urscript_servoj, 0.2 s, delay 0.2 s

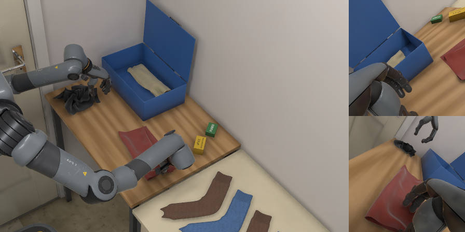R joints 33 36 -33 67 92 -68 -78, 584 -188 836, 2 13 -99, 8 99 13, 47, tips 17 15 123, 26 79 124, 6 77 125, -15 78 121. L joints 5 21 -22 116 7 -83 30, 522 189 942, -10 -1 -100, -100 0 10, 37, tips 16 -20 123, 26 -73 125, 6 -73 125, -15 -73 121. Torso joints 761. Base. Camera -69 -1134 2242, 42 57 -70, 84 -54 7
servoj([0.5776, 0.6280, -0.5707, 1.1614, 1.5999, -1.1888, -1.3651]) # right
rq_move(131) # right
set_thumb([0.017, 0.015, 0.123]) # right
set_index([0.026, 0.079, 0.124]) # right
set_middle([0.006, 0.077, 0.125]) # right
set_ring([-0.015, 0.078, 0.121]) # right
servoj([0.0868, 0.3682, -0.3795, 2.0238, 0.1286, -1.4536, 0.5183]) # left
rq_move(158) # left
set_thumb([0.016, -0.020, 0.123]) # left
set_index([0.026, -0.073, 0.125]) # left
set_middle([0.006, -0.073, 0.125]) # left
set_ring([-0.015, -0.073, 0.121]) # left
set_torso([0.761])
set_base([0.000, 0.000, 0.0000])

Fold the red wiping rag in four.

servoj([0.5908, 0.6393, -0.5908, 1.1802, 1.5665, -1.1906, -1.3228]) # right
rq_move(132) # right
set_thumb([0.017, 0.016, 0.123]) # right
set_index([0.026, 0.078, 0.124]) # right
set_middle([0.006, 0.078, 0.125]) # right
set_ring([-0.015, 0.079, 0.121]) # right
rq_move(157) # left
set_ring([-0.015, -0.072, 0.122]) # left
set_base([0.000, 0.000, 0.0001])
